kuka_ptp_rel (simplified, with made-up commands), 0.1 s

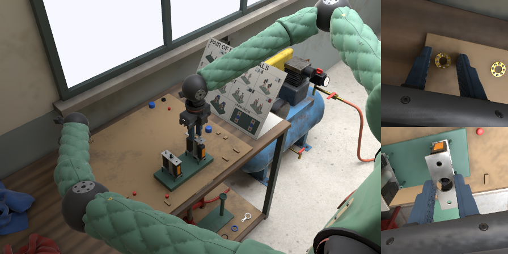R joints 104 41 -119 110 93 -68 68, 730 -170 152, 0 0 -100, -4 -100 0, 27. L joints 80 15 -100 46 -105 50 -145, 1126 115 30, 45 -3 -89, -7 -100 0, 35. Torso joints 634. Camera 86 550 1050, 51 -55 -66, -74 -67 -1

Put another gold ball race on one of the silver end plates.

R: PTP_REL {A1 -0.33, A2 -0.10, A3 -0.05, A4 -0.11, A5 -0.29, A6 0.19, A7 0.10}
R: GRIP(0.0)
L: PTP_REL {A1 -0.07, A2 -0.12, A3 0.04, A4 -0.27, A5 0.13, A6 0.03, A7 -0.24}
L: GRIP(0.0)
